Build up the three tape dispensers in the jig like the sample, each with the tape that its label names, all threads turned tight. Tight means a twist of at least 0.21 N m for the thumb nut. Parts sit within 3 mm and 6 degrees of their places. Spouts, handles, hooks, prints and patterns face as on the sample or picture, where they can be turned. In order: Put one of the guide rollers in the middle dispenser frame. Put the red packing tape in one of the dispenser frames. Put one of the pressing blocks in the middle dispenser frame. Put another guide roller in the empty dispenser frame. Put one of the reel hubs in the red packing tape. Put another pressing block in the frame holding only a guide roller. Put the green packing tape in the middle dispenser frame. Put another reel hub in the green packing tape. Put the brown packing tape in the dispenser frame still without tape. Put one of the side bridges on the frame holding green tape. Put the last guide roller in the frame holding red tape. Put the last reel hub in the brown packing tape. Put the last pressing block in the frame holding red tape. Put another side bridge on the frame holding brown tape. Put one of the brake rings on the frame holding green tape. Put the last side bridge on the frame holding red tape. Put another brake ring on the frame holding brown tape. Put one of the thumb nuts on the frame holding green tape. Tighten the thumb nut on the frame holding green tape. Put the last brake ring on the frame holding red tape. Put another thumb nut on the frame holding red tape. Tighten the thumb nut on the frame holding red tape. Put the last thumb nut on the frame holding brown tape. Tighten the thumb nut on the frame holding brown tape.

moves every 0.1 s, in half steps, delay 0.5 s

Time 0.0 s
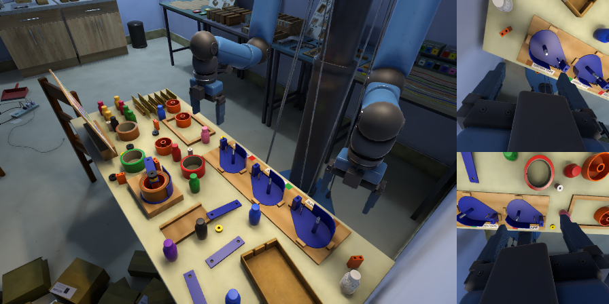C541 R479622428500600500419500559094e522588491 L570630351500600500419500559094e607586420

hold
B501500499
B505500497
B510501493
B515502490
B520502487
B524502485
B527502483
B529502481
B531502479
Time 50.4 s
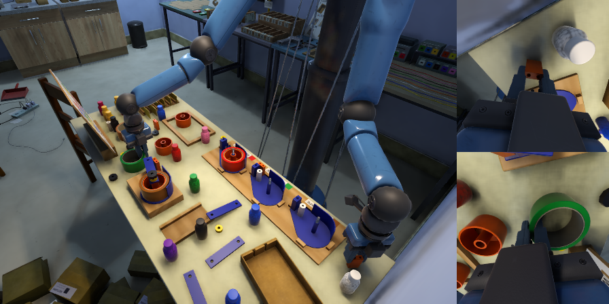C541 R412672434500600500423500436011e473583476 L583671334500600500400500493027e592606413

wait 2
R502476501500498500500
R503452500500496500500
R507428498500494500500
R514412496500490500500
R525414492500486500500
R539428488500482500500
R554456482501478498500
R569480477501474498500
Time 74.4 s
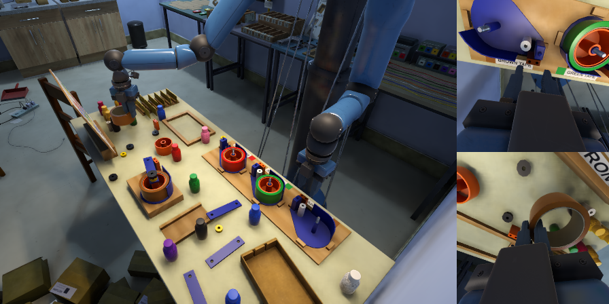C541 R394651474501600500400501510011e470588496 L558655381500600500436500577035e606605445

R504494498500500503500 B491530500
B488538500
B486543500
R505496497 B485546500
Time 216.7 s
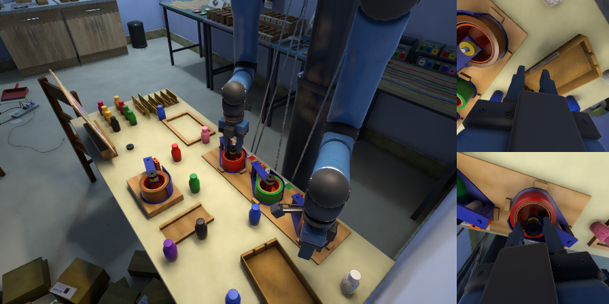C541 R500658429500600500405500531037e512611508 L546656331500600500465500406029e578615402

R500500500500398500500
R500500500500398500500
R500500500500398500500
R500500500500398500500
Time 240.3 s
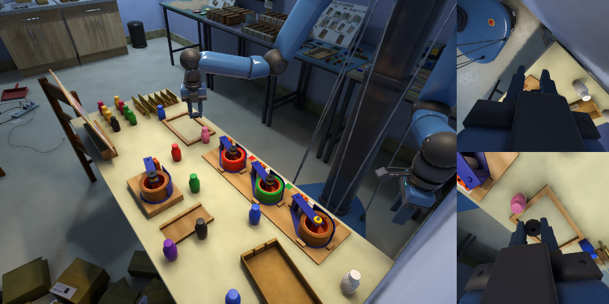C541 R462647469500600500401500484028e538598488 L609647351500600499465499406029e648607419

hold
hold
hold
R498500499500498500500 L499498502
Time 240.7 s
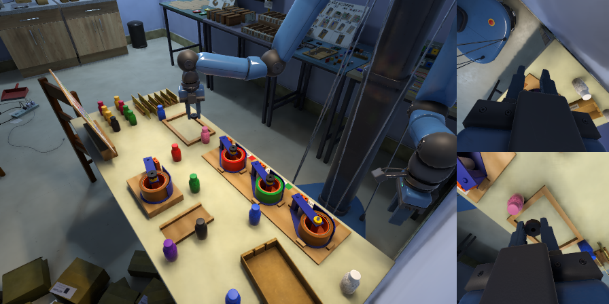C541 R460648469500600500401500484028e538598488 L607648351500600500465500406029e647607418

R503500497500492500500 L502486507500508500500
R509500492500484500500 L507474516500516500500
R521500481500476500500 L513472534502524501500
R531502469500468500500 L516476550502530501500
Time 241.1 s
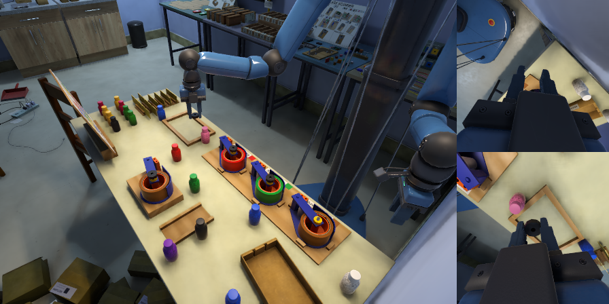C541 R461648469500600500401500484028e538598488 L609648351500600500465500406029e648607418

R538504457500464500500 L520484558500534500500
R545504449500464500500 L520490561500534500500
R550506445498464499500 L520494561501534498500
R554506441498464499500 L518498554501532498500
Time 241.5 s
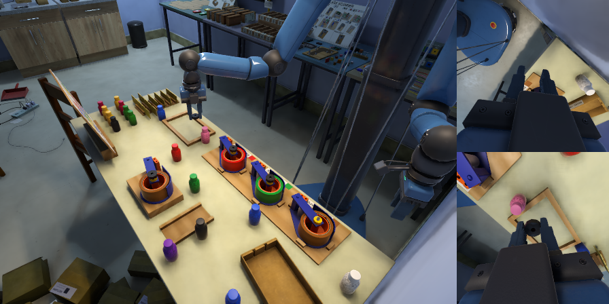C541 R462648467500600500403500475028e538599488 L609644354500600499457500410029e648607419

R555504436500464500500 L512500536500526500500
R557504433500464500500 L506500518500518500500
R559504432498464499500 L502500507
R560504430498464499500 L500500503502502501500
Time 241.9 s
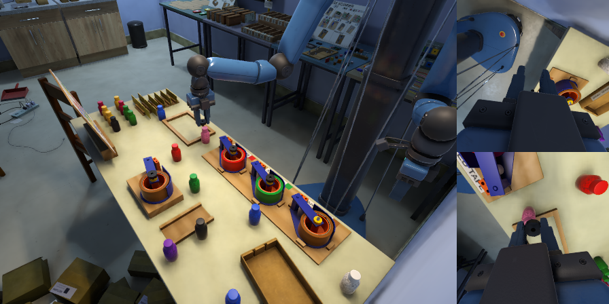C541 R471649457500600500413500450028e544601486 L613641367500600500435500424029e655606429

R563504430498464499500
R563502430500464500500 L500498500500500500500
R564502428500466500500
R564502428498466499500
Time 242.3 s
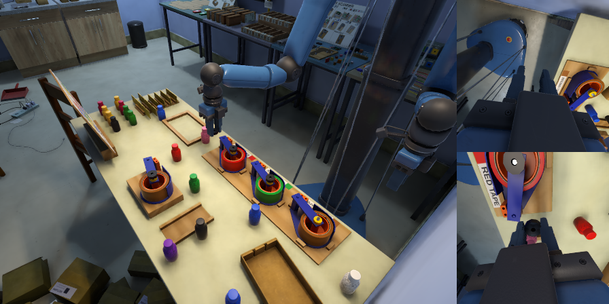C541 R484650443500600500431500428028e551603483 L616640374500600500423500436029e661604436

R563500427498464499500
R564500426498464499500
R564500426498464499500
R564500428500464500500
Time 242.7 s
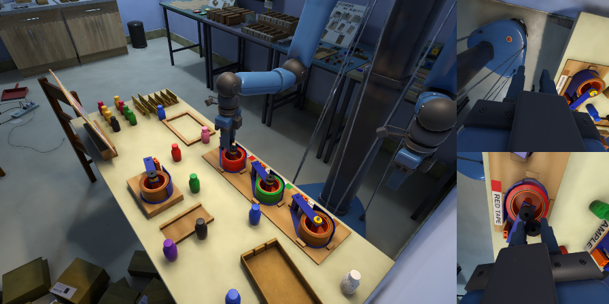C541 R497651428500600501453500412028e556604480 L615640374500600500423500436029e661604436

R564500428500464500500
R565498427498464499500
R564498428498464499500
R561500429498466499500
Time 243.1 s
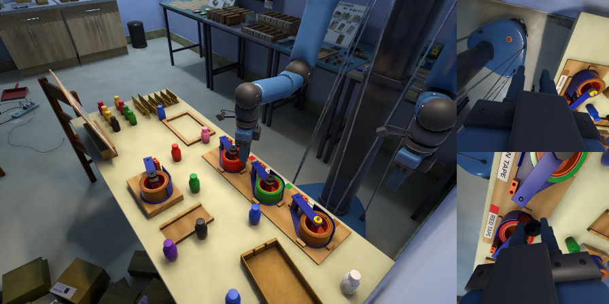C541 R512651411500600500479500402028e559603475 L615640374500600500423500436029e661604436

R561500429498466499500
R562500432500464500500
R560500433500464500500
R559500435498464499500
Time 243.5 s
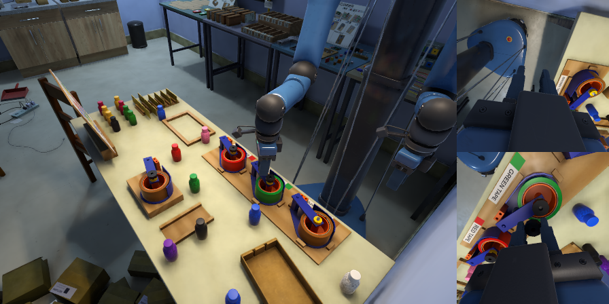C541 R526651395500600500507500400028e561601467 L615640374500600500423500436029e661604436

R555500436497464500500
R554500441499464502500
R551500444500464500500
R546502447498464499500
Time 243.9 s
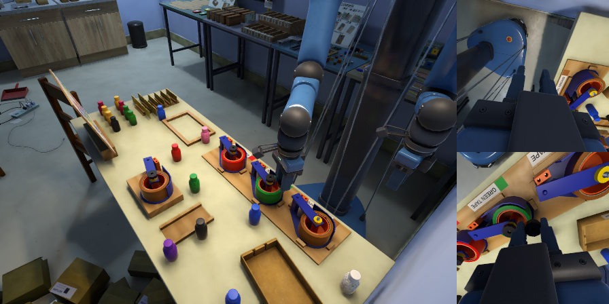C541 R540651379500600501534501406028e563597457 L615640374500600500423500436029e661604436

R538502457498466499500
R532502464500466500500
R519502477500474500500
R508502491500484500500
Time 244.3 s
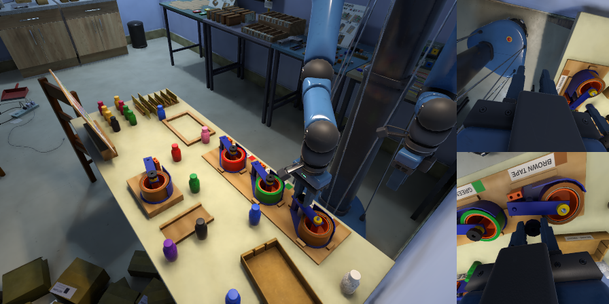C541 R552652366500600500559500419028e566591446 L615640374500600500423500436029e661604436

R503500497498492499500
R501498498498496499500
R500500500500498500500
hold
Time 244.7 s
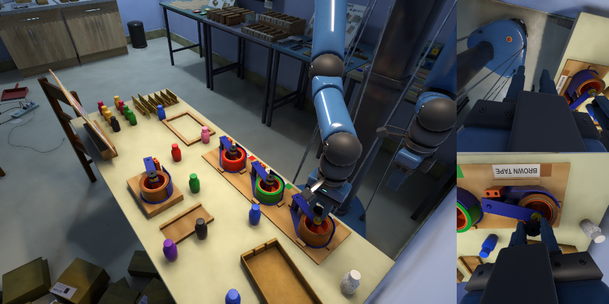C541 R560652356500600500578500437028e569583436 L616640374500600500423500436029e661604436

hold
hold
R499508502
R499516502
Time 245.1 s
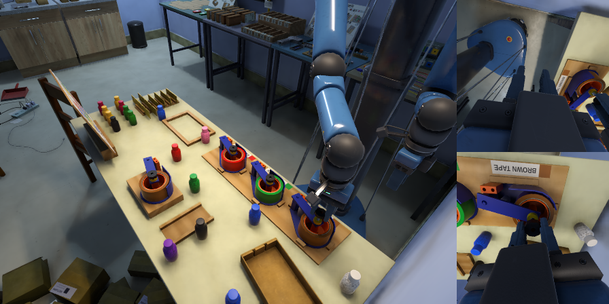C541 R561653355500600500581499442028e570582434 L615640374500600500423500436029e661604436

R500514500
R500510500
R500510500
R500510500
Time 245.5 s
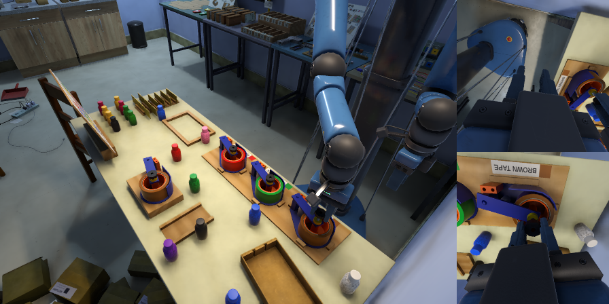C541 R561653355500600500582500442028e570582434 L616640374500600500423500436029e661604436

hold
hold
L500500500
hold
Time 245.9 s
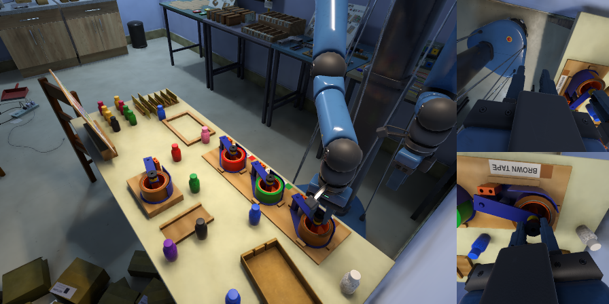C541 R561656356500600500581500442028e569581433 L615640374500600500423500436029e661604436

R500500500500506500500
R500502500500544500500
R500502500500584500500 L500500500
R500502500500600500500
R500502500500604500500
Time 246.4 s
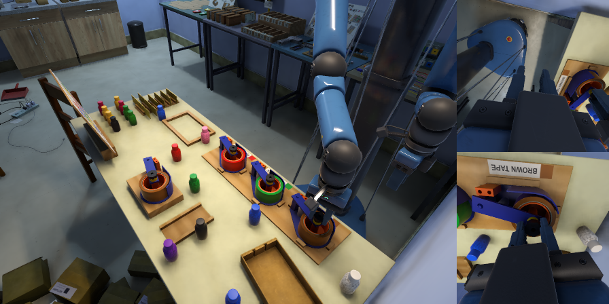C541 R561657356500600500581500442028e569581433 L616640374500600500423500436029e661604436

R500502500500604500500
R500502500500604500500
R500502500500604500500
R500502500500604500500
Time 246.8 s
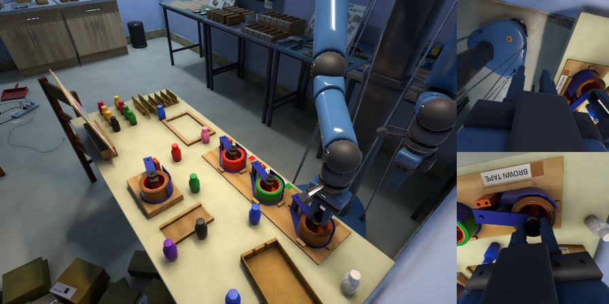C541 R561657356500600500559500419028e569581433 L616640374500600500423500436029e661604436

R500502500500604500500
R500502500500604500500
R500502500500604500500
R500502500500604500500
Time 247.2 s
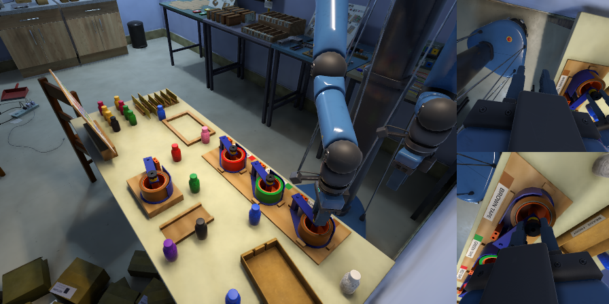C541 R561657356500600500483500401028e570581433 L616640374500600500423500436029e661604436

R500502500500604500500
R500502500500604500500
R500502500500604500500
R500502500500604500500
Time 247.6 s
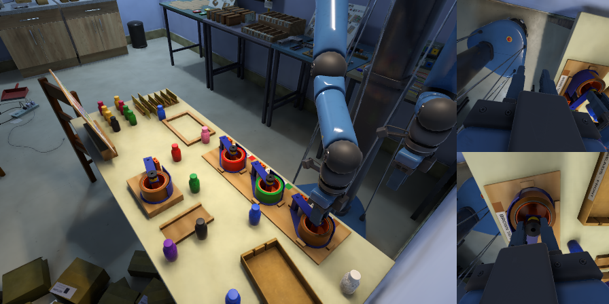C541 R561657356500600500418500443028e570581433 L616640374500600500423500436029e661604436

R500502500500604500500
R500502500500604500500
R500502500500604500500
R500502500500604500500
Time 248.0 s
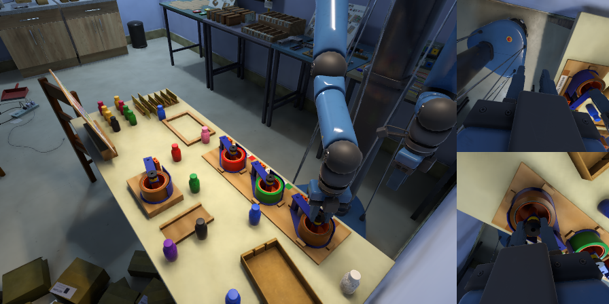C541 R561657356500600500402500519028e569581433 L616640374500600500423500436029e661604436

R500502500500604500500
R500502500500604500500
R500502500500604500500
R499502502500604500500
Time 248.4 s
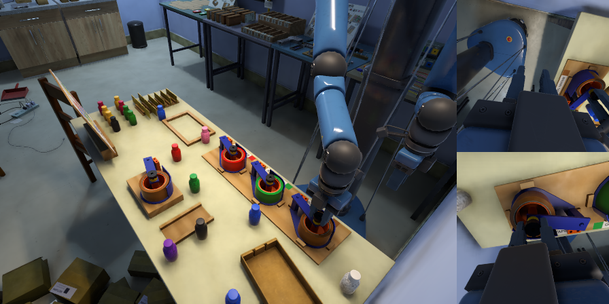C541 R561657356500600500445500583028e569581433 L616640374500600500423500436029e661604436

R500502500500604500500
R500502500500604500500
R500502500500604500500
R500502500500596500510
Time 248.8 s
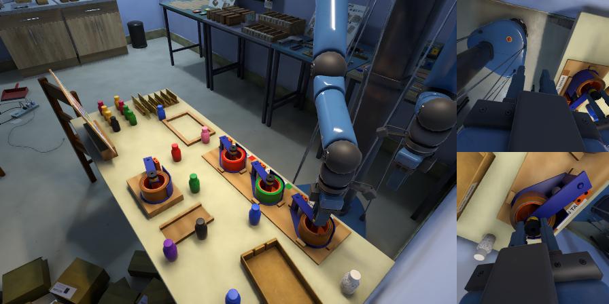C541 R561657356500600500521500598028e569581433 L616640374500600500423500436029e661604436

R500502500500560500500
hold
hold
R498498499500500500500
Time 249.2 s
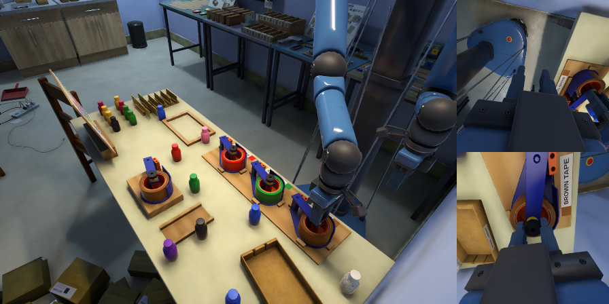C541 R561657356500600500584500554028e569581433 L616640374500600500423500436029e661604436

hold
hold
hold
R502500501500456500500
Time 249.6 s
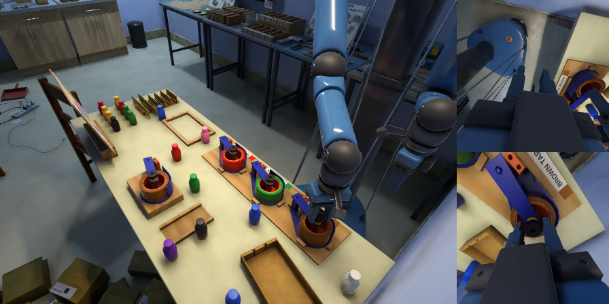C541 R561658356500600500599500510038e569581433 L616640374500600500423500436029e661604436

R502500501500414500500
R500500500500402500500
R500500500500400500500
R500500500500398500500
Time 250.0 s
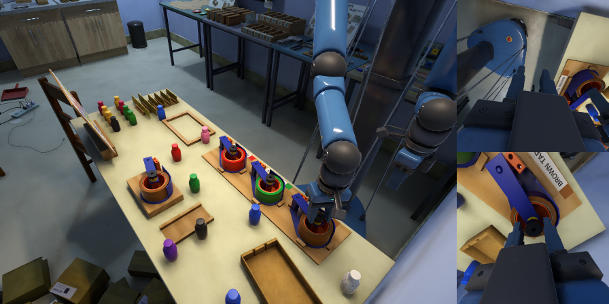C541 R561657355500600500600500510038e569581433 L616640374500600500423500436029e661604436

R500500500500398500500
R500498500500400500500
R500498500500400500500
R499500502500400500500
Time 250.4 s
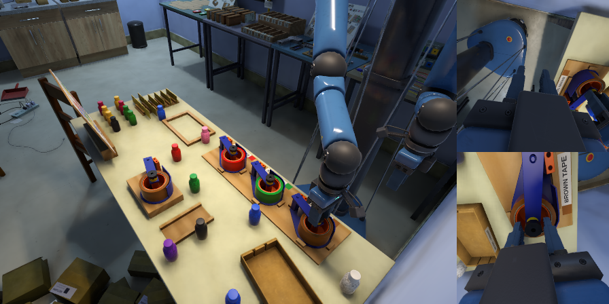C541 R561658355500600500576500565038e569581433 L616640374500600500423500436029e661604436

R499500502500400500500
R500500500500398500500
R502500501500398500500
R502498501500400500500
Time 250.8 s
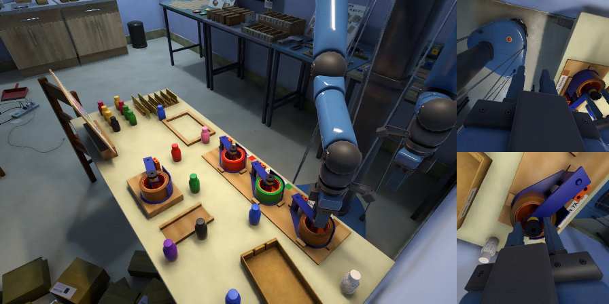C541 R561657355500600500509500600038e569581433 L616640374500600500423500436029e661604436

R500500500500400500500
R500500500500400500500
R500498500500400500500
R500498500500400500500
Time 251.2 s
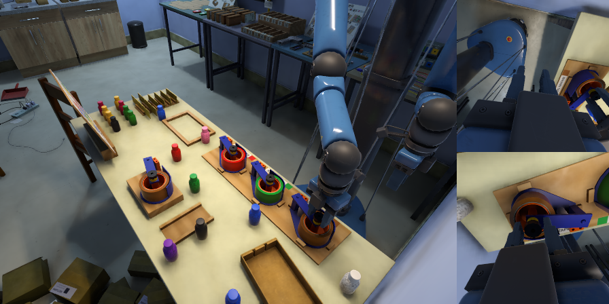C541 R561658356500600500437500577038e569581433 L616640374500600500423500436029e661604436

R500500500500398500500
R500500500500398500500
R500500500500400500500
R500500500500400500500
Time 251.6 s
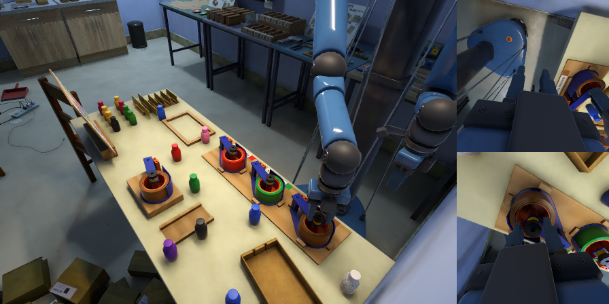C541 R561657356500600500401500512038e569581433 L616640374500600500423500436029e661604436

R500500500500400500500
R500498500499400502500
R500498500499398502500
R502500501500398500500
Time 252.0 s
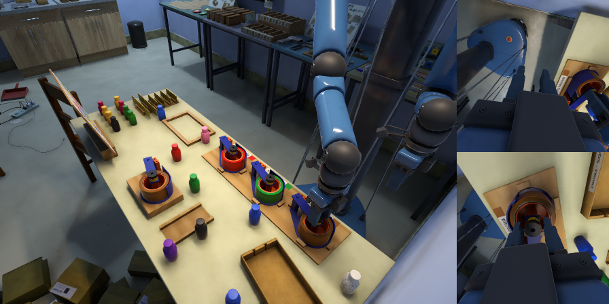C541 R561657355500600500421500439038e569581433 L616640374500600500423500436029e661604436

R500500500500400500500
R500500500500400500500
R499500502500406500500
R500500500500442500500
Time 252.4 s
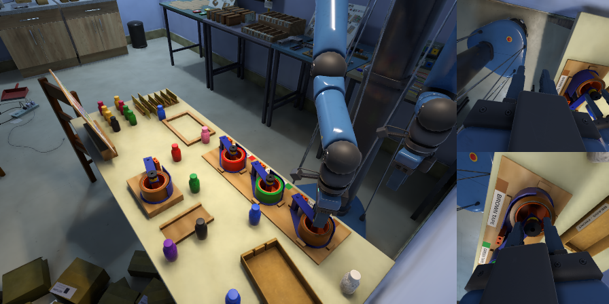C541 R561657355500600500476500403038e569581433 L616640374500600500423500436029e661604436

R500500500500480500500
hold
R500498500500500500462
hold
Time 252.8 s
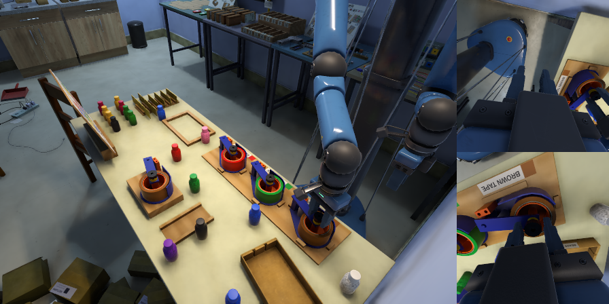C541 R561657355500600500558500419038e569581433 L616640374500600500423500436029e661604436

hold
hold
hold
hold
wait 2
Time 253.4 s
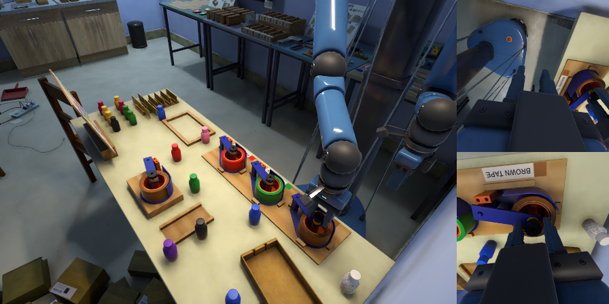C541 R561657355500600500571500430038e569581433 L616640374500600500423500436029e661604436

R500500503500544500500
R500500503500586500500
R500500500500600500500
R500500500500600500500
R500500500500600500500
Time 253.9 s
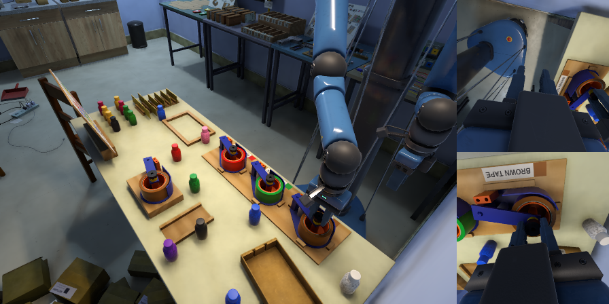C541 R561657355500600500571500430027e569581433 L616640374500600500423500436029e661604436

R500500500500600500500
R500500500500602500500
R500500500500602500500
R500500500500600500500
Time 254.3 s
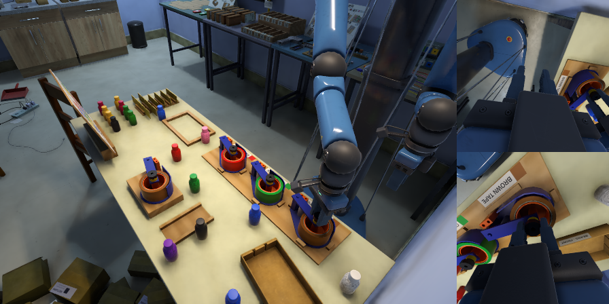C541 R561657356500600500527500404027e569581433 L616640374500600500423500436029e661604436

R500500500500600500500
R500500500500602500500
R500500500500602500500
R498500499500600500500
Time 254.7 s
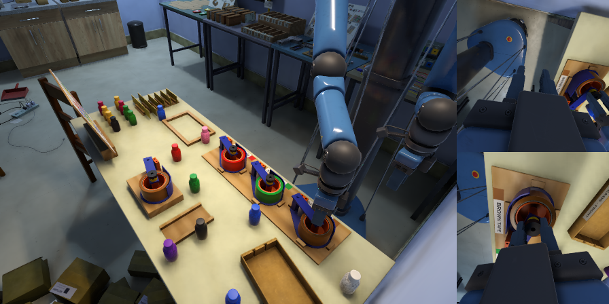C541 R561657356500600500444500417027e569581433 L616640374500600500423500436029e661604436

R498500499500600500500
R498500499500602500500
R498500499500602500500
R498500499500600500500
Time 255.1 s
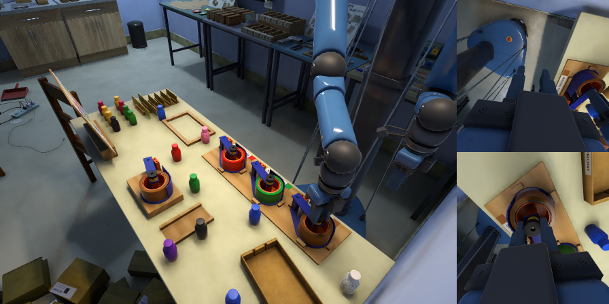C541 R561657356500600500402500479027e569581433 L616640374500600500423500436029e661604436

R498500499500600500500
R498500499500602500500
R497500500499602502500
R497502500499602502500
